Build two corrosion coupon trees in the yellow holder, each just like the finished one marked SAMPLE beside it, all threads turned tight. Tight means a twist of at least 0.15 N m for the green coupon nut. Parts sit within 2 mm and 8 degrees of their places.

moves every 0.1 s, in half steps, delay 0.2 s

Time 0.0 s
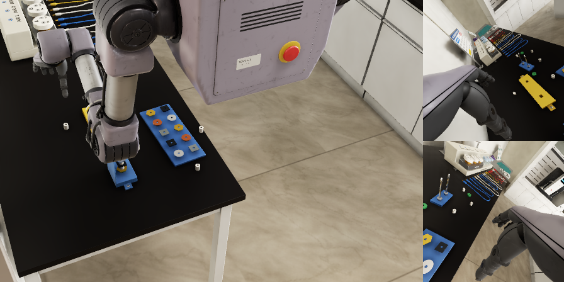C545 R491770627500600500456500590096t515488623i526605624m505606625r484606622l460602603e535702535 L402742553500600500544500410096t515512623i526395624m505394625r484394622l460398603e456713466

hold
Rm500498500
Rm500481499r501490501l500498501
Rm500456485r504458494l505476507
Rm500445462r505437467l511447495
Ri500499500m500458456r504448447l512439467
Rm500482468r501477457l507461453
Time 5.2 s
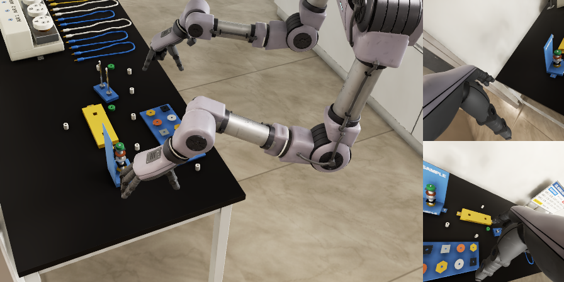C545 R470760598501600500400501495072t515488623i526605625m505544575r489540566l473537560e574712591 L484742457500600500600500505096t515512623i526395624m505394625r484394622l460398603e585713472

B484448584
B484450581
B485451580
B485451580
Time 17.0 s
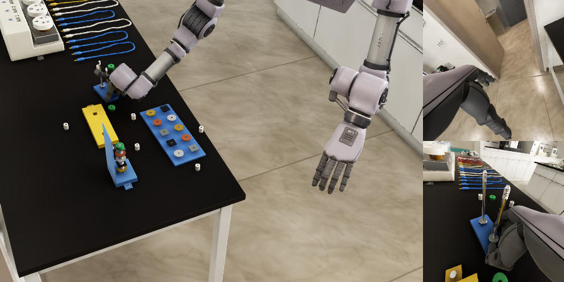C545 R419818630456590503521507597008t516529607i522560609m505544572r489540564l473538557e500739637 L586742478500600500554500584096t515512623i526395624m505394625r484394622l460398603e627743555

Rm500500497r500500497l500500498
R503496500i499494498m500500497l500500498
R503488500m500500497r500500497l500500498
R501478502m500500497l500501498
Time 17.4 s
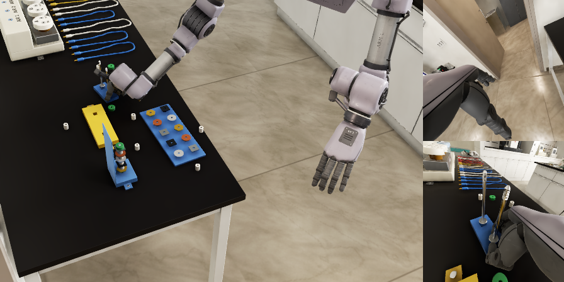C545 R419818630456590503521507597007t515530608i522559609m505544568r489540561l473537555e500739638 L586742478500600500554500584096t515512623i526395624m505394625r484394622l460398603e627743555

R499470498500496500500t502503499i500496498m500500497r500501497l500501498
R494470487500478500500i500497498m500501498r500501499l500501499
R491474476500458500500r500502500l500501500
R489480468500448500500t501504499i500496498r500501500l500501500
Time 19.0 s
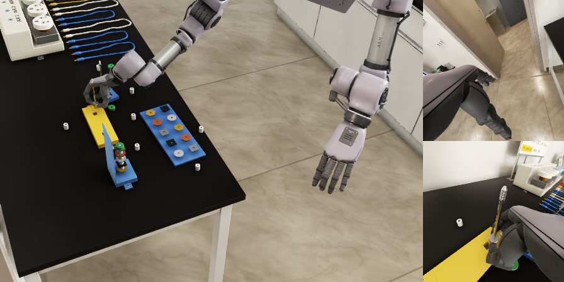C545 R411810603483590461415507552007t515530608i522559609m505545563r488543556l472541551e504741654 L586742478500600500554500584096t515512623i526395624m505394625r484394622l460398603e627743555

R499516498
R499510498500500500500
hold
hold
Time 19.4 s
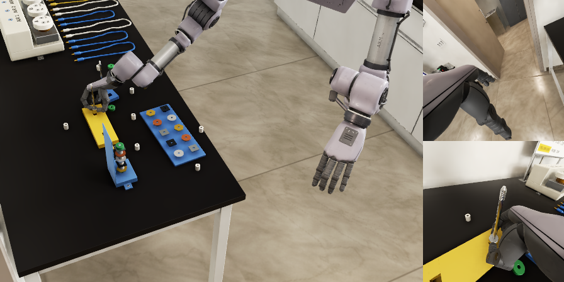C545 R411813601486590459411507545007t515530608i522559609m505545563r488543556l472541551e504740653 L586742478500600500554500584096t515512623i526395624m505394625r484394622l460398603e627743555

hold
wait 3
R501502502496500498500
R501504502493500498500
R500504503494500499500
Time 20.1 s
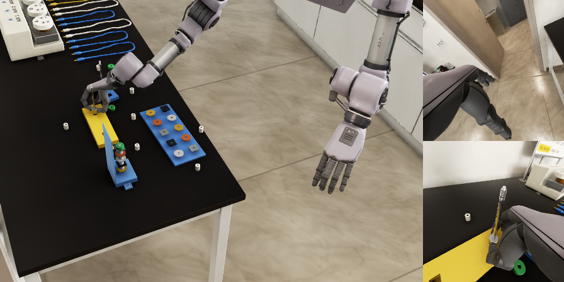C545 R411813601486590459411508545007t515530608i522559609m505545563r488543556l472541551e504740653 L586742478500600500554500584096t515512623i526395624m505394625r484394622l460398603e627743555

R500506500
R500506500
R499506498
hold
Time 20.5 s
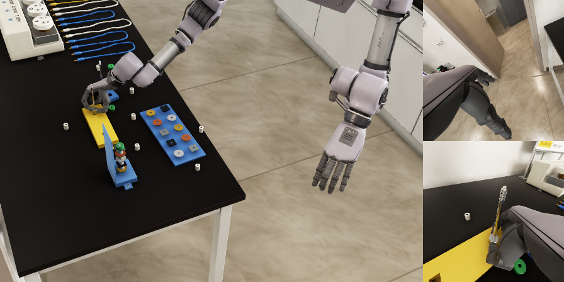C545 R411815602487589456411510545007t515530608i522559609m505545563r488543556l472541551e504740653 L586742478500600500554500584096t515512623i526395624m505394625r484394622l460398603e627743555

hold
hold
R501504502
R500508500t502505498i500495498
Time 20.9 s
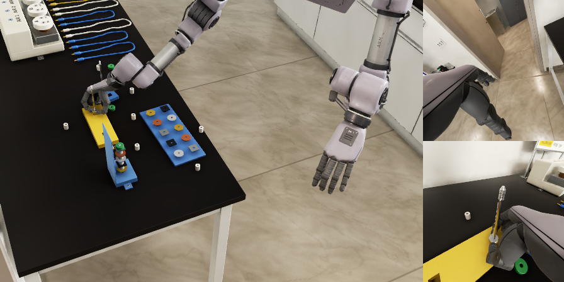C545 R411815601487589456411510545007t515530608i522559609m505545563r488543556l472541551e504740653 L586742478500600500554500584096t515512623i526395624m505394625r484394622l460398603e627743555

R500506500t501502499i500498499
Rt500499500i500501500
hold
Rt500499500i500501500
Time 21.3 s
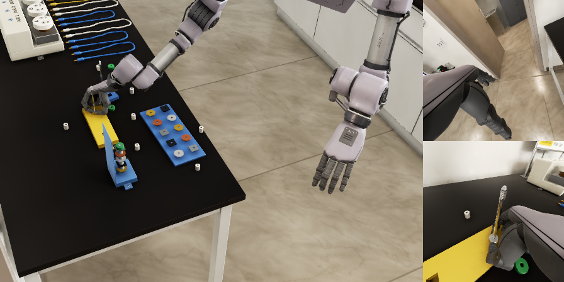C545 R411816602487589456411510545008t515530608i522560610m505545563r488543556l472541551e504741652 L586742478500600500554500584096t515512623i526395624m505394625r484394622l460398603e627743555

Rt500499500
Rt500497500i500503499
Rt500494500i501508499m500499503r500499503l500499502
Ri501508500m500499507r500499505l501498505
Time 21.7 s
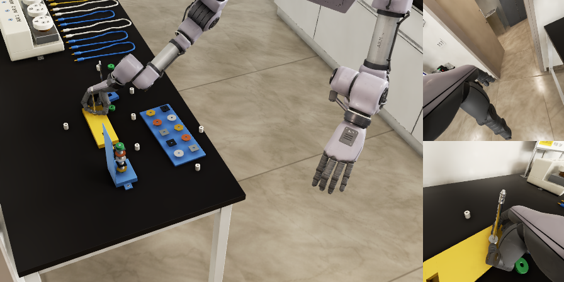C545 R411816602487589456411510545010t515528608i522561610m505545563r488543556l472541551e504741652 L586742478500600500554500584096t515512623i526395624m505394625r484394622l460398603e627743555

Rt500497500m500498507r500499505l501497506
Rm500500506r500499506l500498505
Rt500501500m500500505r500499505l500499504
Rr500499504
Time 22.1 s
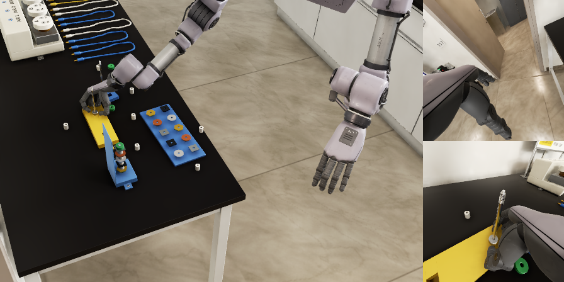C545 R411816602487589456411510545019t515522608i523569610m505543570r488542561l473538556e504741652 L586742478500600500554500584096t515512623i526395624m505394625r484394622l460398603e627743555

Rr500499502
hold
R500496500
R500476500
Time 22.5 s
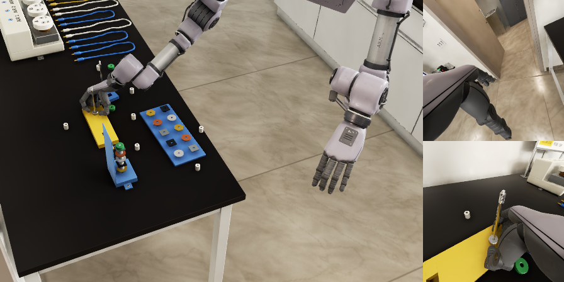C545 R411816602487589456411510545018t515523608i523570610m505543574r489540566l473537559e504741652 L586742478500600500554500584096t515512623i526395624m505394625r484394622l460398603e627743555

R500452500
R498436501
R500428500
R500424500
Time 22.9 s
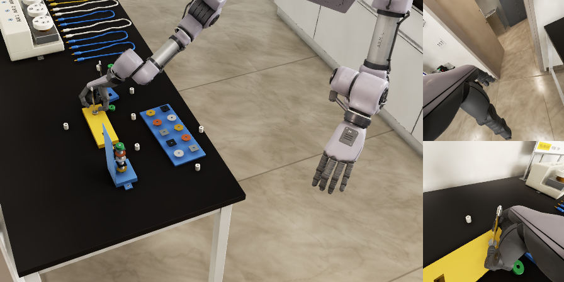C545 R411807602487589456411509545018t515523608i523570610m505543574r489540566l473537559e503740658 L586742478500600500554500584096t515512623i526395624m505394625r484394622l460398603e627743555

R500422500
R500424500
R499424506500502500500
R500440538502516499500
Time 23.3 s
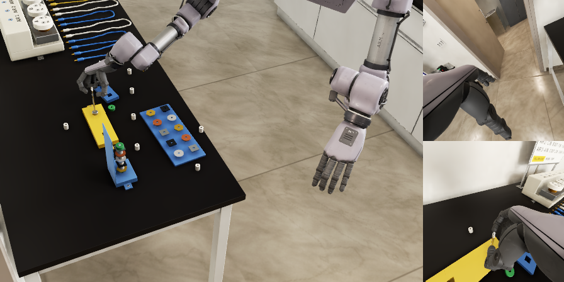C545 R411790602487589456411509545018t515523608i523570610m505543574r489540566l473537559e500736667 L586742478500600500554500584096t515512623i526395624m505394625r484394622l460398603e627743555

R502458576503530500500
R503474596503538500500
R503484603503540500500
R502494601503538500500
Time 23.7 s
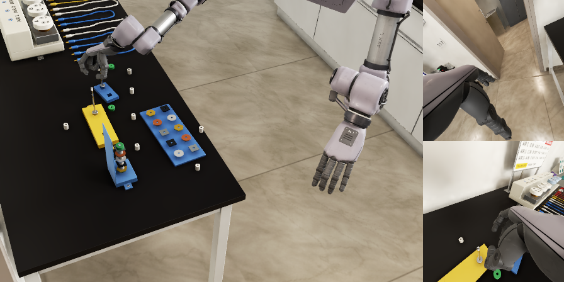C545 R412780616478589461422508562018t515523608i523570610m505543574r489540566l473537559e496727681 L586742478500600500554500584096t515512623i526395624m505394625r484394622l460398603e627743555

R502502601503538500500
R501510581502530499500
R501516556502522499500
R500520528502512499500
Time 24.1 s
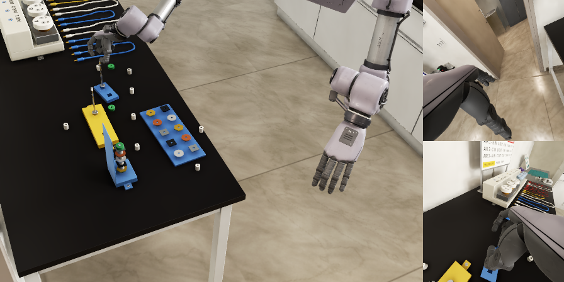C545 R412780637468590469441507580018t515523608i523570610m505543574r489540566l473537559e493716693 L586742478500600500554500584096t515512623i526395624m505394625r484394622l460398603e627743555

R501518507
R500510500
hold
hold
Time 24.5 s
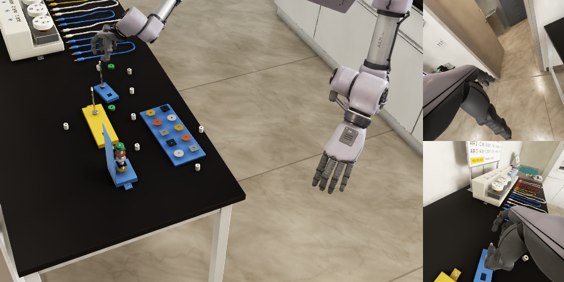C545 R412784640467590471445507583018t515523608i523570610m505543574r489540566l473537559e494718692 L586742478500600500554500584096t515512623i526395624m505394625r484394622l460398603e627743555

hold
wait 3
R500512500
R500526500
R502548499
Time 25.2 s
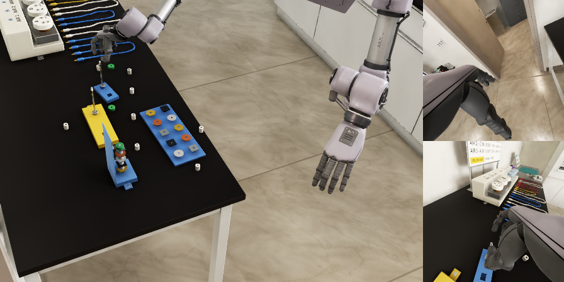C545 R412784640467590471445507583018t515523608i523570610m505543574r489540566l473537559e494718692 L586742478500600500554500584096t515512623i526395624m505394625r484394622l460398603e627743555

R502564499
R502574499
R500576500
R500574500
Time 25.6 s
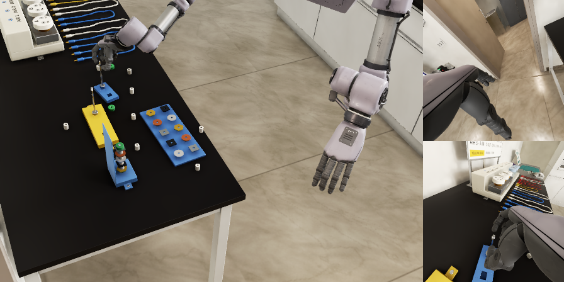C545 R412797640468590471445507583018t515523608i523570610m505543574r489540566l473537559e501728684 L586742478500600500554500584096t515512623i526395624m505394625r484394622l460398603e627743555

R500574500
R502564499
R502552499t501501500i500498500
R500536500t500504500i499495500
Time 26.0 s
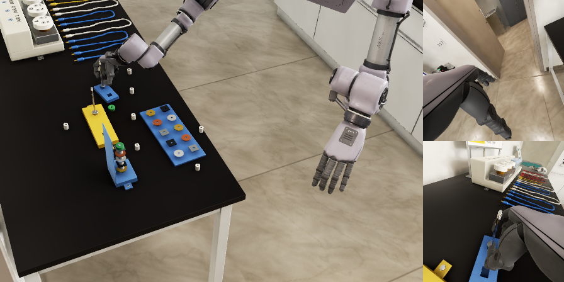C545 R412813640468590471445507583018t515523608i523570610m505543574r489540566l473537559e505736673 L586742478500600500554500584096t515512623i526395624m505394625r484394622l460398603e627743555

R501524502
Ri500495500
R501504502t500502500i499495500
Ri500495500
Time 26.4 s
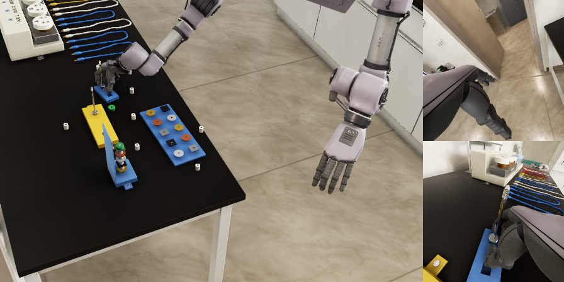C545 R412818640467590471445507583012t515527608i522564609m505543574r489540566l473537559e505737669 L586742478500600500554500584096t515512623i526395624m505394625r484394622l460398603e627743555

Rt500502500i500495500
Rt500503501i500495501
Rt500500501i500499500
Rt500502499i500498498m500500499r500500499l500500499
Rt501505498i500496497m500500497r500500497l500500497
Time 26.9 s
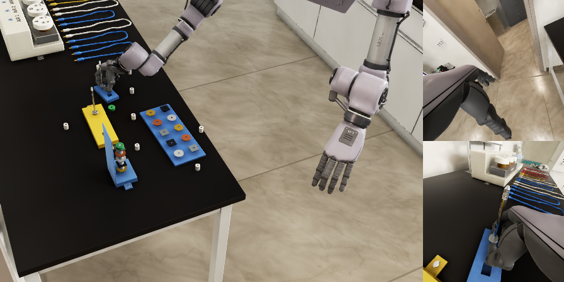C545 R411818640467590471445507583008t516528608i522559610m505543574r489540566l473537559e505737669 L586742478500600500554500584096t515512623i526395624m505394625r484394622l460398603e627743555

Rt500506498i499495497
Rt500507499i499493498m500500497r500500497
Rm500500497r500500497l500500498
R501496502m500500497l500500498
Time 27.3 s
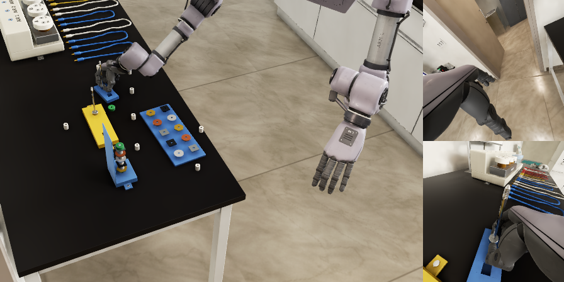C545 R412818640467590471445507583007t516529607i522559609m505543571r489540563l473537557e505738669 L586742478500600500554500584096t515512623i526395624m505394625r484394622l460398603e627743555

R501488502m500500497r500500497l500500498
R501478502t501505498i500495497m500500497r500501497l500501498
R501466494500498500500t501503499i500497498m500500497l500501498
R503446475500484500500m500501498r500501499
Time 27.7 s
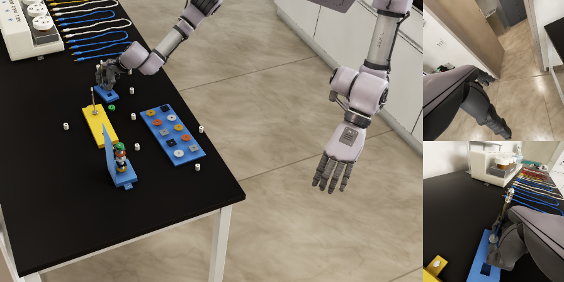C545 R412816640467590471445507583007t515529608i522559610m505543567r489540559l473538554e505737671 L586742478500600500554500584096t515512623i526395624m505394625r484394622l460398603e627743555

R507428451500468500500r500501500l500501499
R510424436500460500500t501504499i499495498
R511426424500458500500t501505498m500501499r500501499l500501499
R513432420500460500500t502506498i500494497l500501499
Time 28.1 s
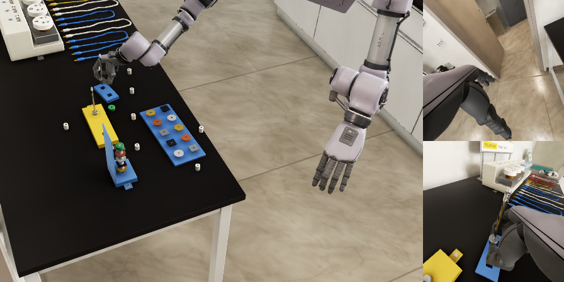C545 R414802631473590466430507571008t515529608i522559610m505544565r488542558l473539552e504733680 L586742478500600500554500584096t515512623i526395624m505394625r484394622l460398603e627743555

R513436417500460500500m500500498r500501498
R512440413500458500500t502507497i500494496m500500499l500501499
R512448410499458498500m500500499
R514458406499460498500
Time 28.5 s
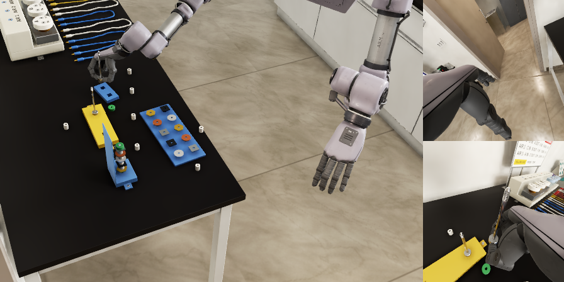C545 R417788613485590460412506547007t515529608i522559609m505545563r488543556l472540551e501731680 L586742478500600500554500584096t515512623i526395624m505394625r484394622l460398603e627743555

R514470403498460501500
R514496403498460501500
R514522406500460500500
R511552422500460500500
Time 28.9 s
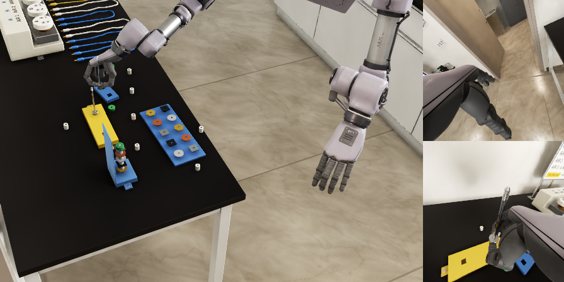C545 R421783589499590457401506515007t515530608i522559609m505545563r488543556l472540551e501735669 L586742478500600500554500584096t515512623i526395624m505394625r484394622l460398603e627743555

R508578440500458500500
R505594465500460500500
R501596482498462501500
R498582491498470501500
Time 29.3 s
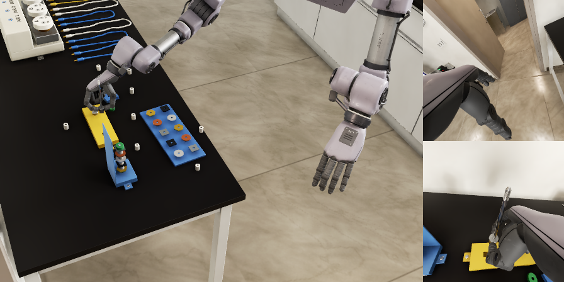C545 R423798578512590459401507487007t515530608i522559609m505545563r488543556l472540551e503740655 L586742478500600500554500584096t515512623i526395624m505394625r484394622l460398603e627743555

R499564498500478500500
R500542503500488500500
R500528503
hold
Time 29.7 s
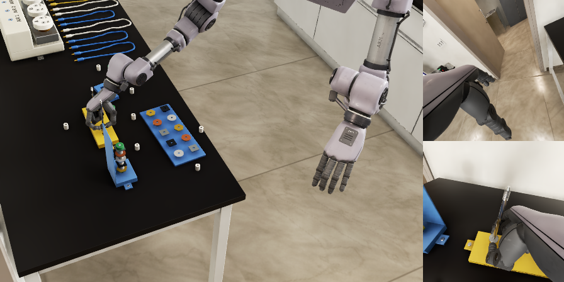C545 R423812576519590460405506469007t515530608i522559609m505545563r488543556l472540551e500739647 L586742478500600500554500584096t515512623i526395624m505394625r484394622l460398603e627743555

Rt501504499i500496498
Rt501502499i500497499m500500501r500500501l500500501
Rm500499502r500499502l500499502
Rm500499503
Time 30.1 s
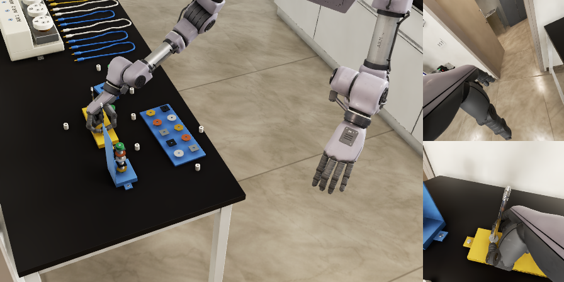C545 R423813576519590460405506469008t515529608i522559609m505545563r488543556l472540551e500739646 L586742478500600500554500584096t515512623i526395624m505394625r484394622l460398603e627743555

Rr500499502
hold
hold
R501502502502500499500
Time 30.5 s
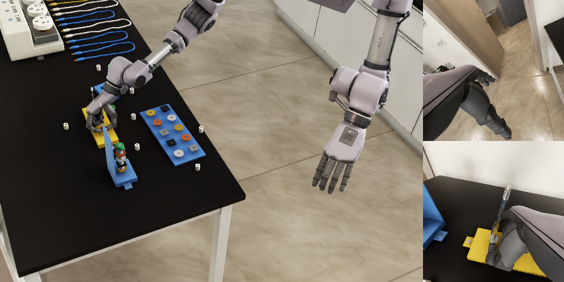C545 R423813576519590461405506470008t516529608i522559610m505544566r488542558l472539553e500739646 L586742478500600500554500584096t515512623i526395624m505394625r484394622l460398603e627743555

R501504502503500500500
R501506502503500500500
R500506500
R500506500
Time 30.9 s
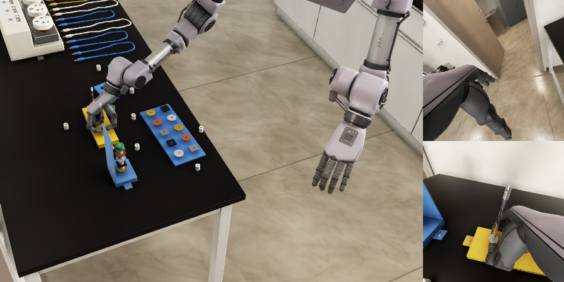C545 R423814577519591462405507470008t516529608i522559610m505544566r488542559l472539553e500740646 L586742478500600500554500584096t515512623i526395624m505394625r484394622l460398603e627743555

R500506500
Rt500504499l500500501
Ri499495498
Rt501505499m500501499r500501499l500500499
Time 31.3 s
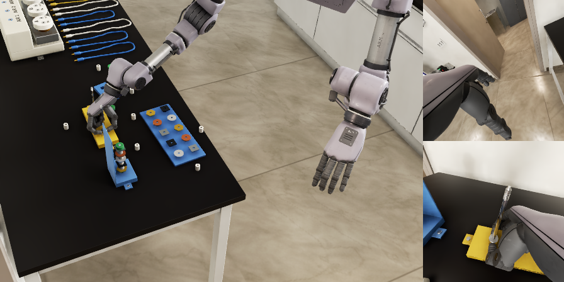C545 R423815577519591462405507470008t516529608i522559610m505544566r488542559l472539553e500740645 L586742478500600500554500584096t515512623i526395624m505394625r484394622l460398603e627743555

Rt501506498i499494497m500501498r500501498
R500502500t501507498l500501498
R500504500m500500498r500500498
R500508500t501506498m500500499r500500499
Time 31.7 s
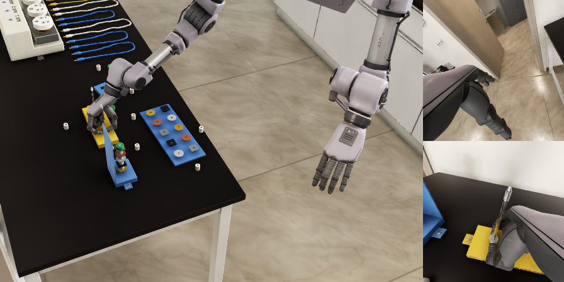C545 R423816577519591462405507470008t515529608i522559610m505545564r488543557l472540552e500740645 L586742478500600500554500584096t515512623i526395624m505394625r484394622l460398603e627743555

Rt501502499i500498499m500500501r500500501l500499500
Rt500499500i500501500m500500501r500500501l500499501
hold
Rt500499500i500501500
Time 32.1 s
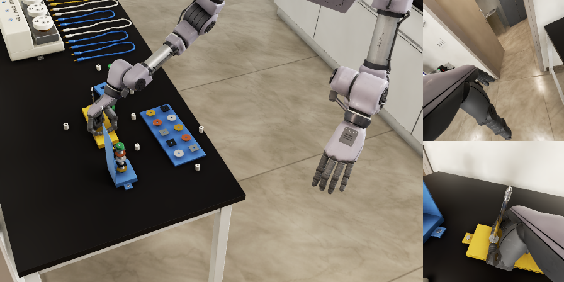C545 R423817577519591462405507470008t515529608i522560610m505545564r488543557l472539552e500740644 L586742478500600500554500584096t515512623i526395624m505394625r484394622l460398603e627743555

Rt500498500
Rt500496500i500503499
Rt501493500i501509499m500499503r500499503l500499502
Ri501509500m500499505r500499505l500499504
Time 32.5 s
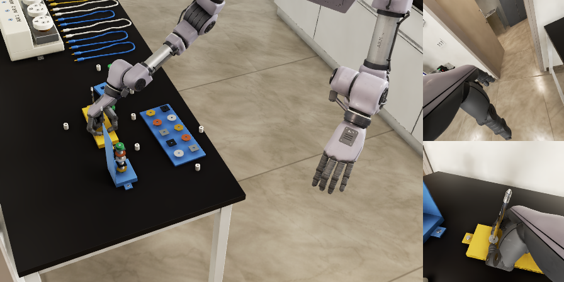C545 R423817577519591462405507470012t515526608i522561610m505545564r488543557l472539552e500740644 L586742478500600500554500584096t515512623i526395624m505394625r484394622l460398603e627743555

Rt501498500m500499507r500498506l500499505
Rt500501500i500502500m500500506r500499505l500499504
Rm500500504r500499504l500499503
Rm500500503
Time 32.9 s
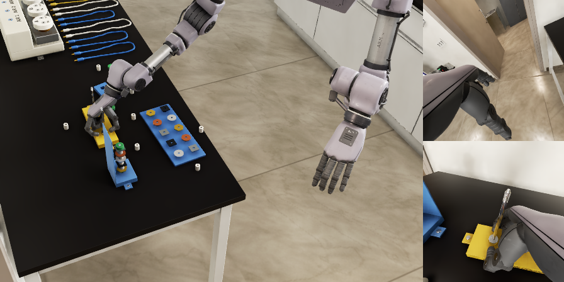C545 R423817577519591462405507470020t516522608i523570610m505543571r489541563l473538557e500740644 L586742478500600500554500584096t515512623i526395624m505394625r484394622l460398603e627743555

Rl500500501
hold
R500496500
R500476500
R498452501
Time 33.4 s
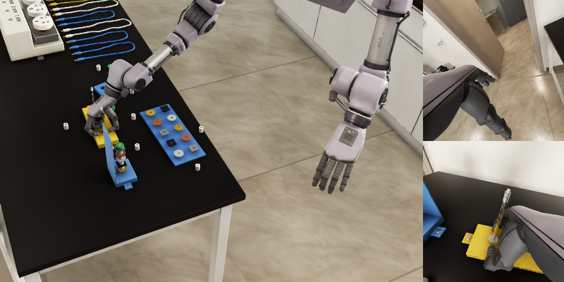C545 R423816577519591462405507470019t515523608i523570609m505543574r489540566l473538559e500740644 L586742478500600500554500584096t515512623i526395624m505394625r484394622l460398603e627743555

R498436501
R500426500
R500424500
R500420500
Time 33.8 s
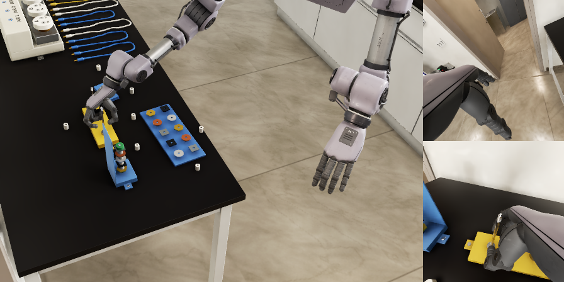C545 R423804577518591462405507470019t515523608i523570609m505543574r489540566l473538559e500739652 L586742478500600500554500584096t515512623i526395624m505394625r484394622l460398603e627743555

R500422500
R506426501t500498500i500502500
R538444505502506499500t500495500i500505500
R573466513503514500500
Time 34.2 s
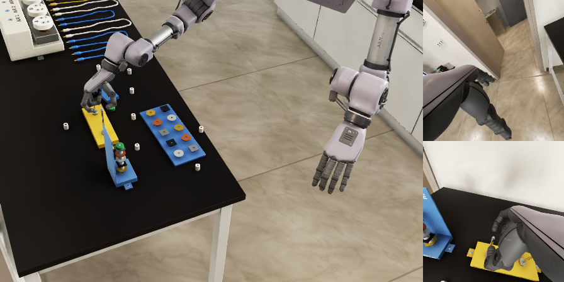C545 R424786577518591462405507470019t515522608i523570609m505543574r489540566l473538559e497736660 L586742478500600500554500584096t515512623i526395624m505394625r484394622l460398603e627743555

R595496516504518502500
R601516516506518501500
R601528516506518501500
R599536517506518501500
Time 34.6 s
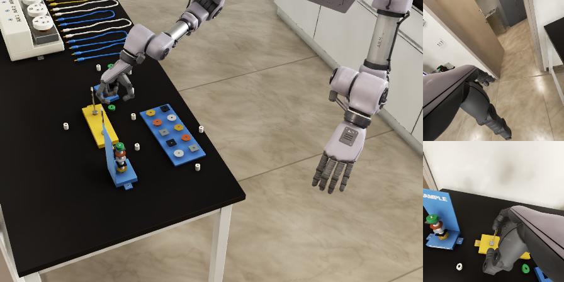C545 R442783580513592463402506482026t515518608i523575609m505543574r489540566l473538559e512741667 L586742478500600500554500584096t515512623i526395624m505394625r484394622l460398603e627743555

R600542519506518501500
R595542516506518501500
R594546514506518501500
R592550515506518501500
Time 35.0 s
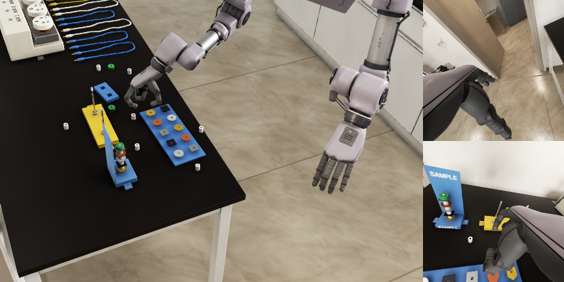C545 R463791584506594466400506497026t515518608i523575609m505543574r489540566l473538559e538746664 L586742478500600500554500584096t515512623i526395624m505394625r484394622l460398603e627743555

R591558517506518501500
R580560513504518499500
R559558509504516499500
R535550505503510500500
